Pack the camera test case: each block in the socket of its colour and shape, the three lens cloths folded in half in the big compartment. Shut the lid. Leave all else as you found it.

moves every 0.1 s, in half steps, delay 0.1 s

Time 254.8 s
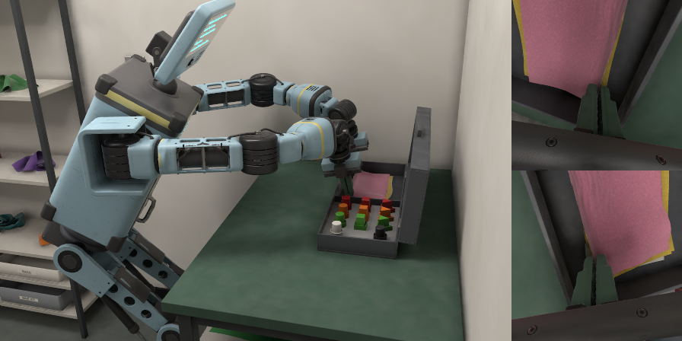C522 R564670619525596509594478472002e497611557 L577671663525596509407522528002e500606702

L498500499
hold
hold
hold
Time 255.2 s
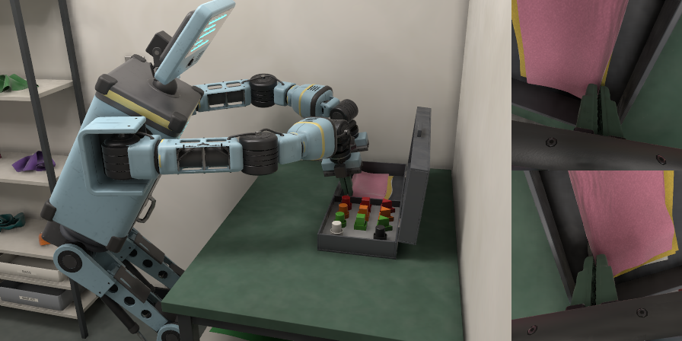C522 R563670619523597510594481472002e497611557 L576671663523597510406519528002e501606700

R500498497 L502498501
R503496497498500499500 L503496500500500497500
R505492497495500496500 L504492498497500495500
R507488495492500493500 L507488498497498492500
R510482495492502491500e500478503 L513482498496498489500
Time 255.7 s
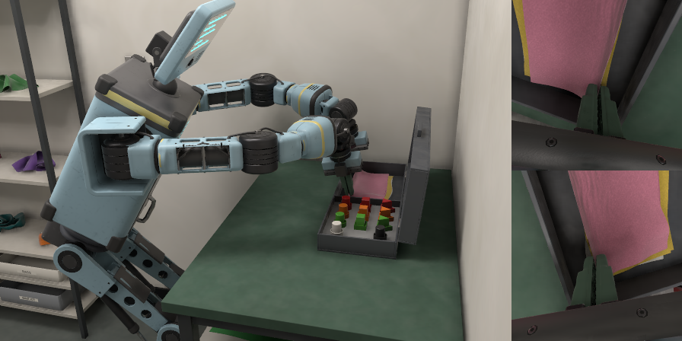C522 R564669619525596508594478472002e497611558 L577670663525596508407522528002e500606701

R514480493492502488500 L514478496496500486500
R517478493491502486500 L517476496495500485500
R518476492489502485500 L520476496493500483500
R519474490488502484500 L521474494493500483500
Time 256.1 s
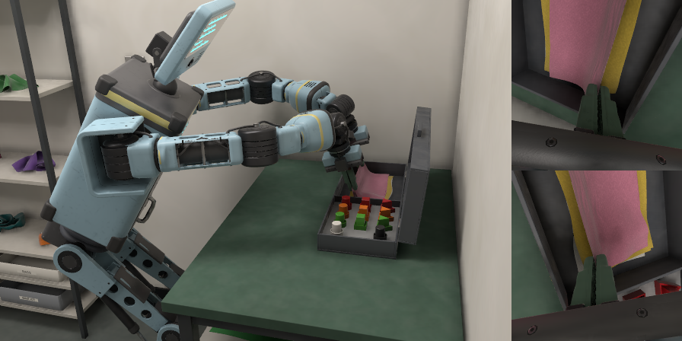C522 R567664618534594502591468473002e497607558 L580665662535594505409532527002e500604704

R522474490488502484500 L522472493495500482500
R525474490488502484500 L525472493493500481500e496488510
R525474490488504484500 L525474493493498481500e495486509
R523476489489504485500 L525476493495498482500
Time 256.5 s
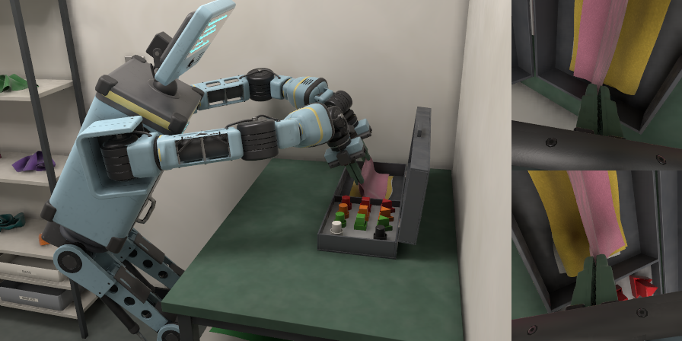C522 R572659616545589494586455475002e497603560 L585660661547588500415545526002e499602707

R523476489491502486500 L524474491496500483500
R519484490492502488500 L519482493496500486500
R515486492492502491500 L515484498496498489500
R510490495495502493500 L510490498498498493500
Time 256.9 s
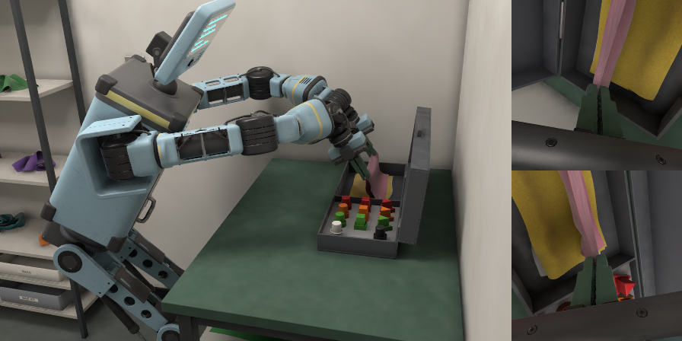C522 R576654615553584488580445476002e497601563 L589656659556583498420555524002e498601708

R507494495497502495500 L507492498500500494500
hold
hold
R500498497
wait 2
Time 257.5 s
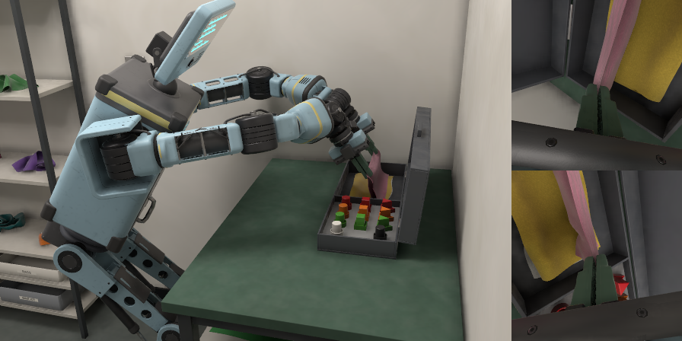C522 R577653614556582486579443477002e497601563 L591654659558581497422557524002e498601708

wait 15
R503498497 L504496501498498499500
R507494495498502499500 L507492498500498497500
R512486492497502495500 L511486496500498494500
R516480490495500493500 L518480495498498493500
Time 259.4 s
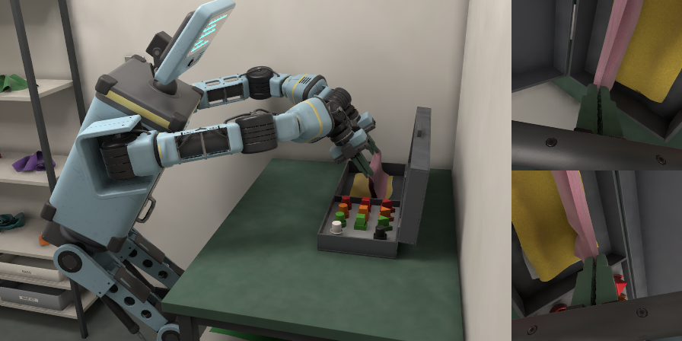C522 R578652614556581485578442477002e497600564 L591653659559581497422558524002e498601707

R519478490495500493500 L522476493497500492500
R522476490495502490500 L524476494496500489500
R525476490495502490500 L524474494496498489500
R525476490495502490500 L524474494498498490500
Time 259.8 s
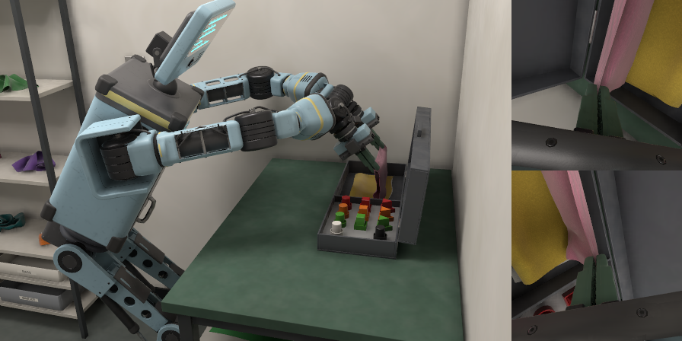C522 R583647613561577483574436478002e496599565 L596649657564576495426563522002e499600706

R522476490495502490500 L521476494498500490500
R519478490497500492500 L518478495497500492500
R514484493497500495500 L514482496498498493500
R509490492 L510490498498498496500
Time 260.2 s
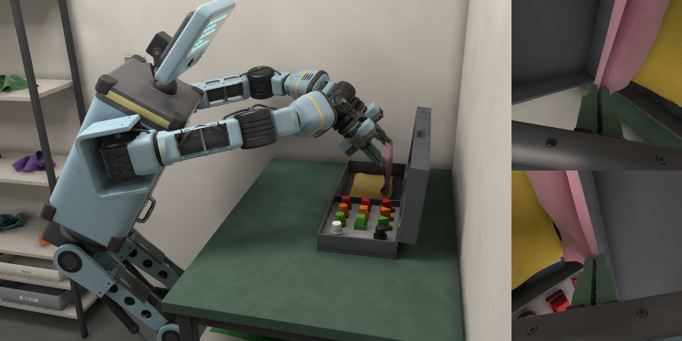C522 R587642611566573481570432479002e496598567 L600643656569572494430568521002e499600703

L506496500
R501498496498502499500
hold
R500500497498500499500
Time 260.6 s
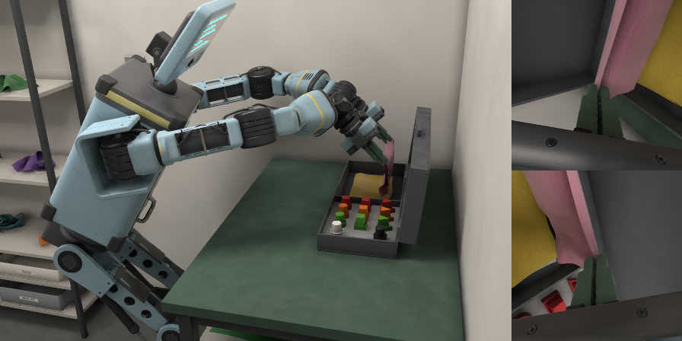C522 R588642611566572481569431479002e496598568 L601643655569572494431569521002e499600703

hold
hold
hold
hold
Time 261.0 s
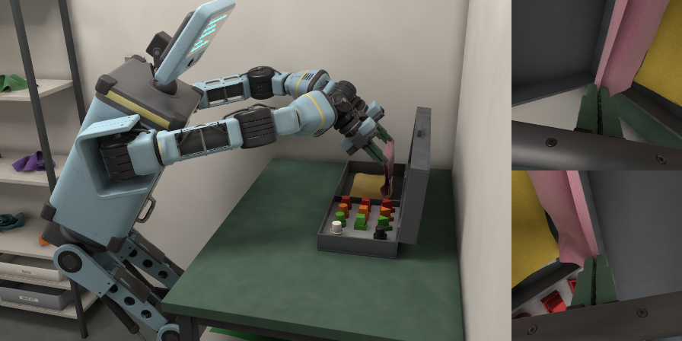C522 R588642611567572481569431480002e496598568 L601643655569572494431569521002e499600703

hold
hold
hold
hold
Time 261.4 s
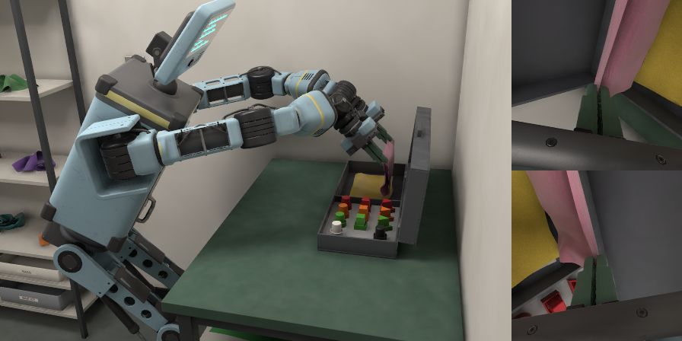C522 R588642611567572481569431480002e496598568 L601643655569572494431569521002e499600703

hold
hold
hold
R504500495 L504500501500498497500
R508504494497500497500 L508504499
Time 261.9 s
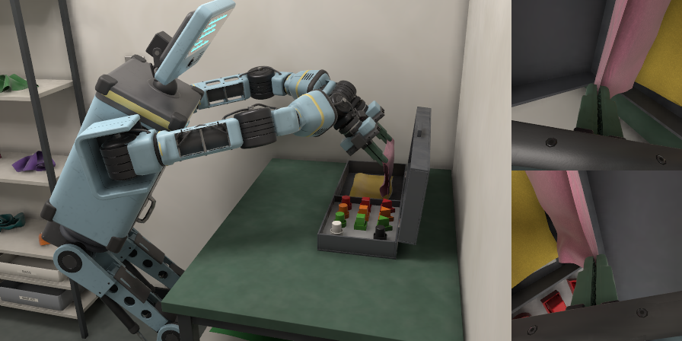C522 R588642611567572481569431480002e496598568 L601643655569572494431569521002e499600703

R514508493495498496500 L515508498498500496500
R518510492493496496500e498502511 L520510496498500493500
R519512490493496496500e498504511 L520510496498498493500
R519510490494496495500e502514507 L517512496498498493500
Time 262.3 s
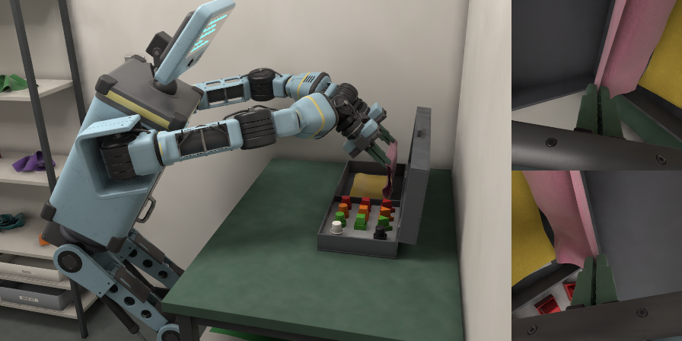C522 R591643610568570480568429483002e496599569 L604644655572569493433571521002e500601701

R515514492495498496500e500518506 L515514498
R511518494494498498500e498512506 L513516498498500496500
R505518494 L507514498
R501520496 L502520501
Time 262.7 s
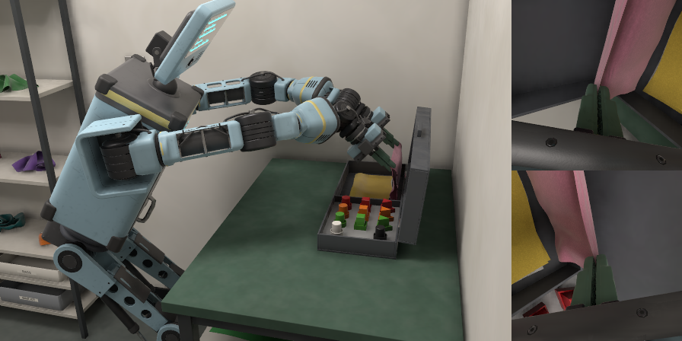C522 R594647609571567480566426488002e496602571 L607648654574567492436574520002e501604699

R498518496 L500518503
R497518497 L497518503500498500500
R494518498500502503500 L495516503500498503500
R487516499500502506500 L488516505502498507500
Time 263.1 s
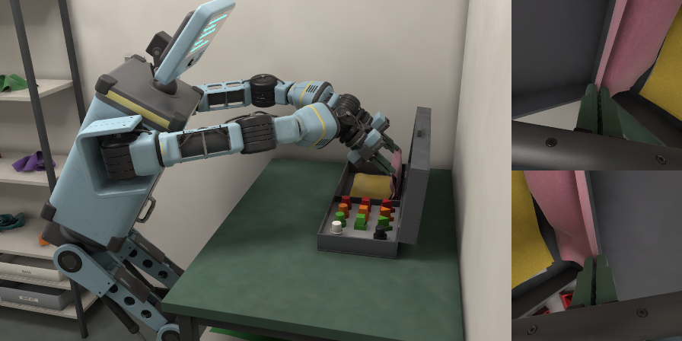C522 R594650610571567480566426488002e496604571 L607652654574567492436574520002e501606699

R483514501501500508500 L483514507503498508500
R479510503502500510500 L481510507503498508500e500490506
R476510503504502511500 L478510507504498511500e498486506
R476510503502502513500 L476510509504498511500
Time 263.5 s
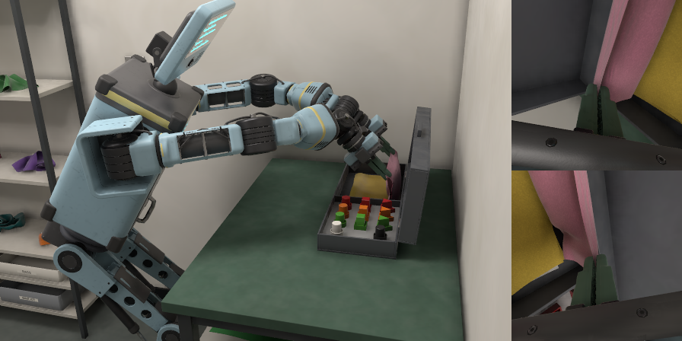C522 R590653611567572481571431486002e496604569 L603655655570571494431569521002e501605701

R479510503502500513500 L476508509504498511500
R478512504502500513500 L476512509504498514500
R476510503502500513500 L478510507504498511500
R476512503502500513500 L478510507504498511500
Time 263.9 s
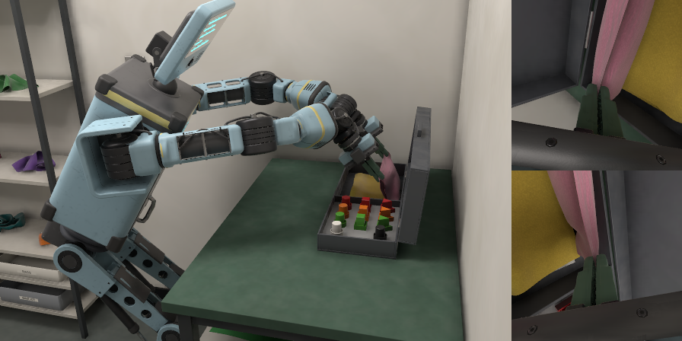C522 R585655612561577482576437485002e496604568 L598656656564577496426563523002e500604702

R479512503504500511500 L479512508504498511500
R479512503504502511500 L479512508504498511500
R479514503502502513500 L479514506504498511500
R478516504502500513500 L481514507504498511500
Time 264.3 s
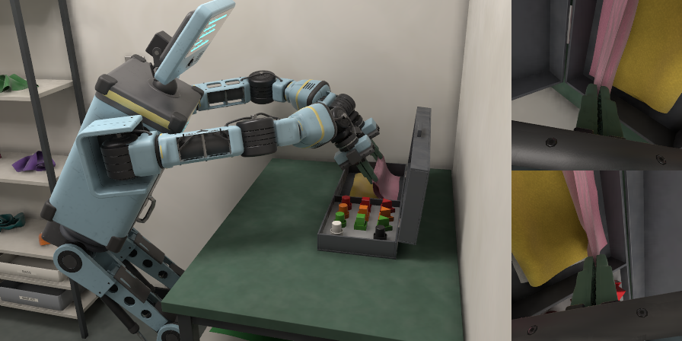C522 R581657613554583485581444483002e497604567 L594659658558582499421556524002e500604703

R479516506504500511500 L481516507504498511500
R480518504502500510500 L481516507504500511500
R482518503501500511500 L481516507504500511500
R482516503504500511500 L481516507502498510500
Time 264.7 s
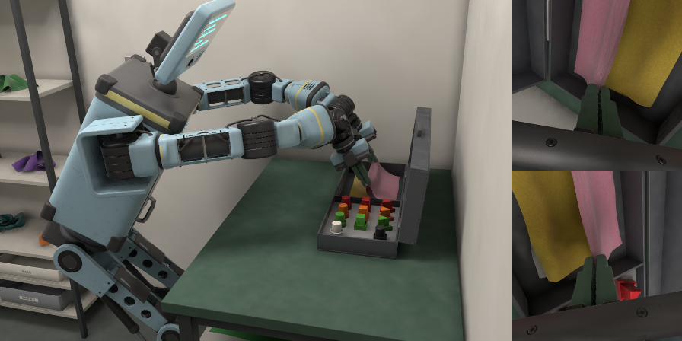C522 R576661615547587487585451482002e497606567 L589662659551586501416549526002e500604704

R482516503504502511500 L483516507502498510500
R482516503502502510500 L483516507504500511500
R483516504502504510500 L483516507502500510500
R483516504503504508500 L482516505503498508500
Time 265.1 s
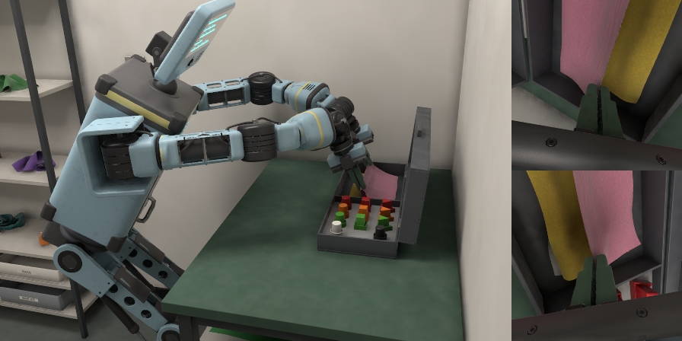C522 R572664616541590488588457481002e497607566 L586665660545589503414543526002e500605704

R482516503503504508500e500500497 L483516507503498508500
R483516501503504508500 L485516505503498508500
R485516502503506508500 L485516505502498507500
R485516502503506508500 L485516505502500507500
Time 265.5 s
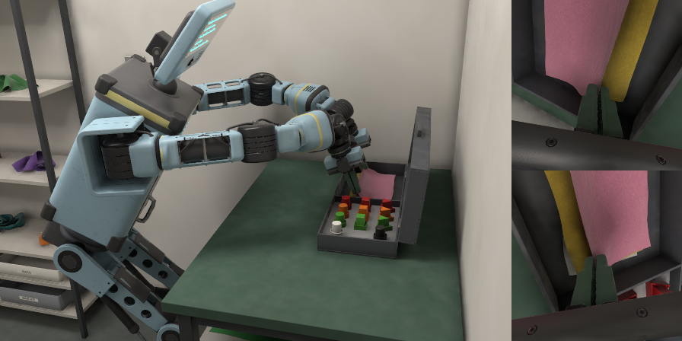C522 R568668617535593490590464476002e497608566 L582669662539592505411536527002e499606705

R489510501 L488512505502500507500
R493508499500502503500 L492508503
R496506499500502503500
hold
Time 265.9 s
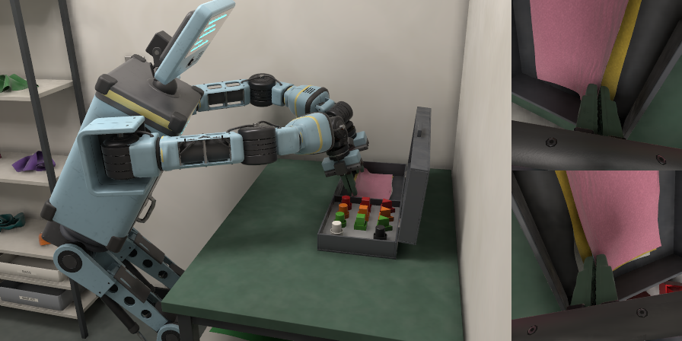C522 R567670618532594491591467474002e497609566 L580671662536593506410533527002e499607705

R500500497
hold
R500500497500500500510 L500500500502498501510
R500500497500500500509 L500500500502498501509
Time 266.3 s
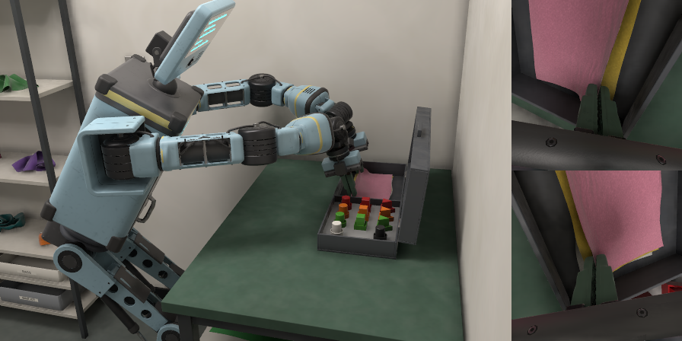C522 R566670618531595491591467473010e497609566 L580671663535593506409533527004e499607705

hold
hold
R500500500500500500511 L498500499498500499511
hold
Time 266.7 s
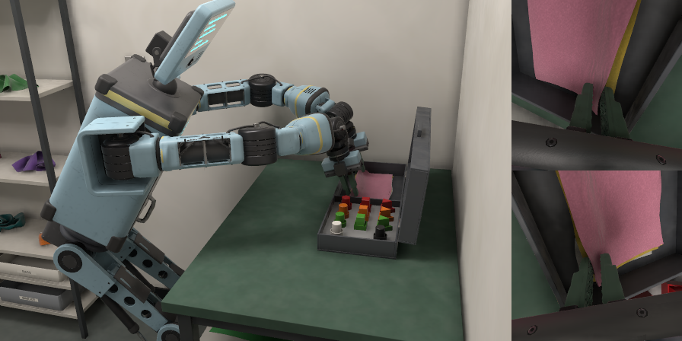C522 R566670618531595491591467473015e497609566 L579671663536593506409533527017e499607705

L500500500
hold
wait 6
R500502503
hold
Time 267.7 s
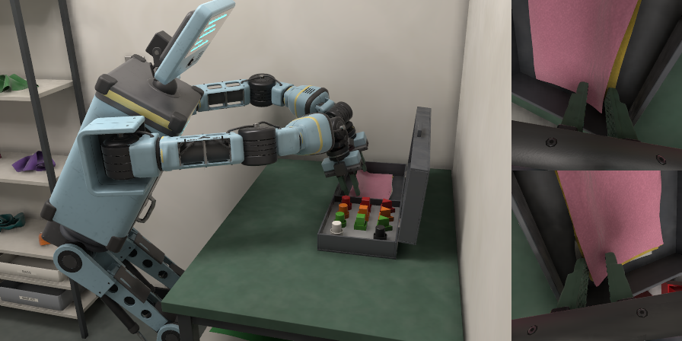C522 R566670618531595491591467473022e497609566 L579671663536593506409533527022e499607705

hold
hold
R497492500 L497494500502500501500
R494486500502500501500 L494486500503500503500e500484497
R493480502 L494480500504500501500
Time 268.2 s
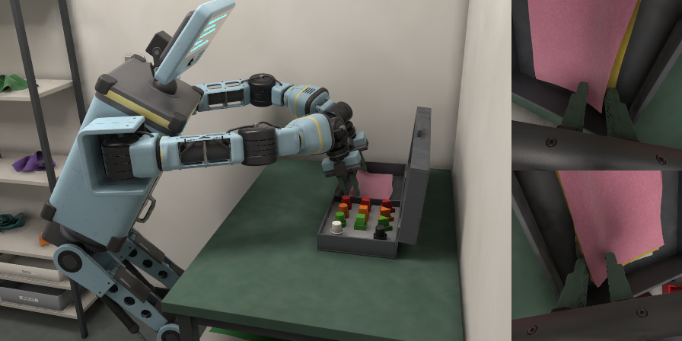C522 R566669618531595491591467473022e497609565 L579671663535593507409532527022e499605705

R492476501502500504500 L493476502504498501500
R490474502 L490474502504498501500
R490472502503500503500 L489472501504498501500
R489470498 L489468498506498502500
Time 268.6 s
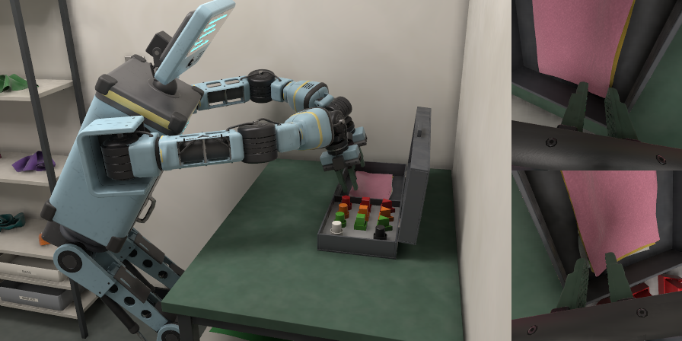C522 R564665618529595492591470473022e497607564 L578666663534593510409531527022e499603705

R489464491503500503503 L491462495506498502503
R491460486504498501500 L491456489506500500500
R489458482504498501500e499470467 L492454485507502498506
R481460476503500503500 L497454476510508495500
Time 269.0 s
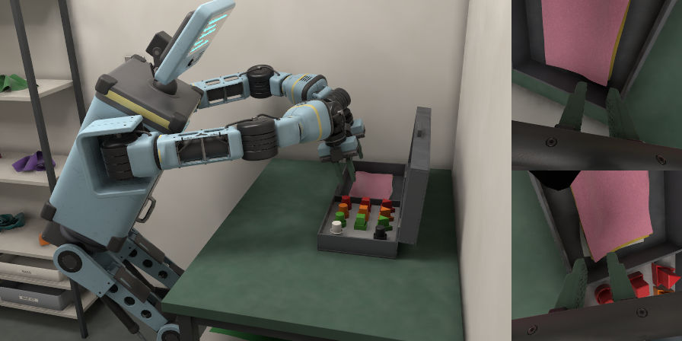C522 R562656616528596495592471473025e497601557 L575657662534593514409529528031e499597704

R477462469503500503503 L504456469512514489506
R471472461502500504500 L509462465515520483500
R466478457502500504500 L513468464516524482506e500474479
R460486454500500506500 L516472464516524482500
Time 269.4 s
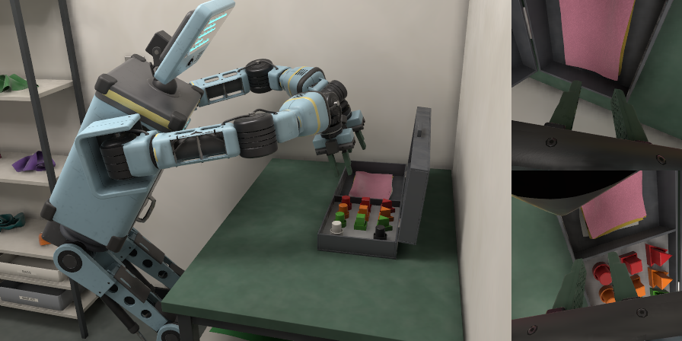C522 R556649609526596497592474472028e496597545 L576648655544588518416534542043e499591700

R457488452500500506503e486484437 L516472464517524480505
R456490450499500507500 L515472462517524480500
R456492450501500508500 L515474462516524482506
R457492452501500508500 L515472462514524481500
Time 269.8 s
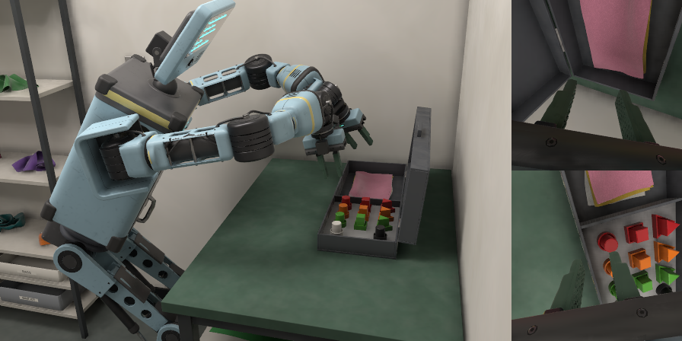C522 R548647599523597497593477472031e494594535 L579643648558579519428538558048e499588696

R459490450500500506503 L515472462514524481506
R456490450500500506500 L513472461516524482500
R456490450499500507500 L513472461516522482506
R457490452499500507500e473490449 L514472459517524480500
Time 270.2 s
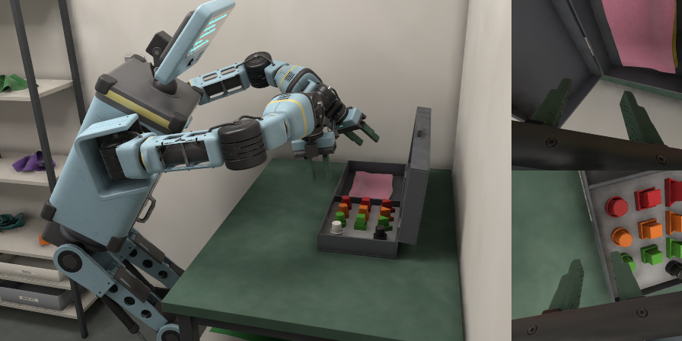C522 R538645589519598498594481472034e489594522 L582637639572568516446539575060e499586693

R457490452500500506503 L513472461517524480506
R457490452500502506500 L513470461516524482500
R457490452499502507500 L512472460516524482506
R459490450499500507500 L512472460516524482500
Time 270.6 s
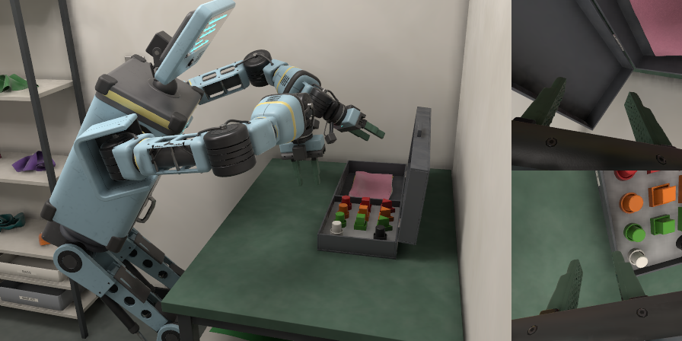C522 R529643578515599498595485472037e483592511 L585630630583555509466535587072e499584689

R457490452500500506500 L512472460514524481505e498488485
R460490454500500506500 L512470460516522479500
R465492461500500506503 L510470458517522480506
R476496473 L512472460516524482500
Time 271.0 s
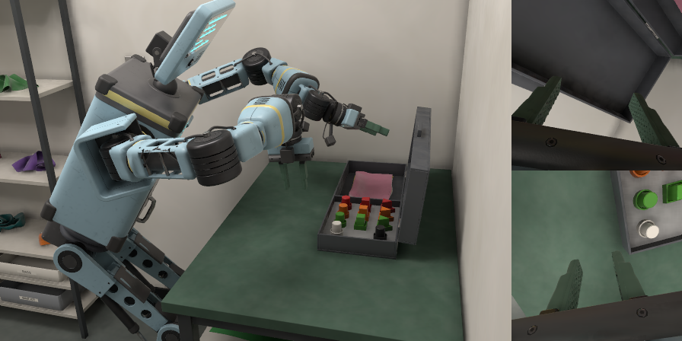C522 R520640567511599498595489472037e475593501 L587624621591542500487528595083e498582685

R488498484 L512472460516524482506
R495498493499500502500 L512472460516524482500
L510472458516524482505
L507474461516522482500
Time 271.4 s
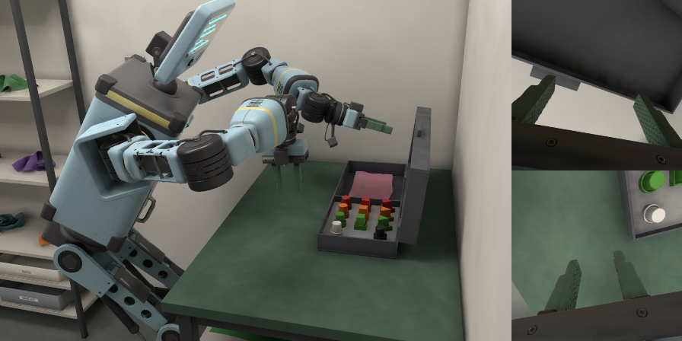C522 R516640563509600498595491472040e472593498 L590617611595529486511514598100e498581682

L508476464515520483503
L505482470512516486500
L504486477508512488500
L503490484505510491500
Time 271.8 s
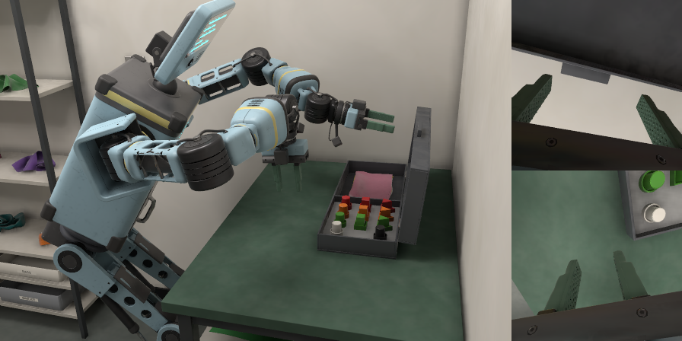C522 R516640563509600498595491472040e472593498 L591613604595521476524504597103e498581680

L502494491504506495500
L501498496
hold
hold
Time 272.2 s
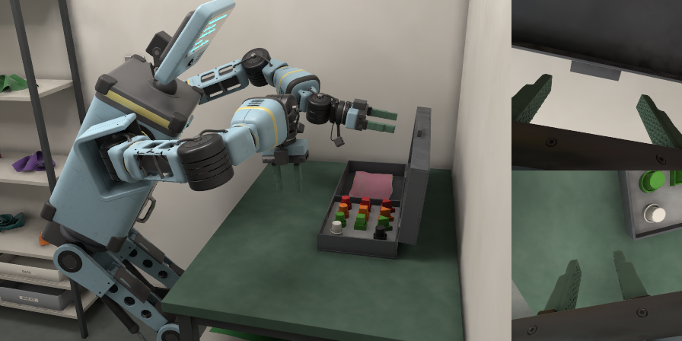C522 R516640563509600498595491472040e472593498 L592612602594517472529500596103e498582679

hold
L507500498
L517502496
L528506493
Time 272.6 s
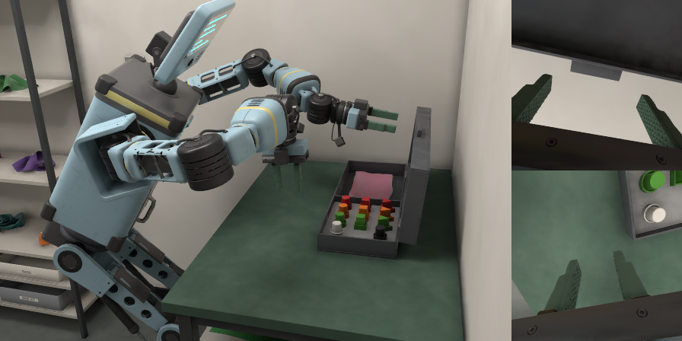C522 R516640563509600497595491472040e472593498 L593612602594517472529500596103e498582679

L536508489
L542508486
L543508487500500500497e501524456
L542510486
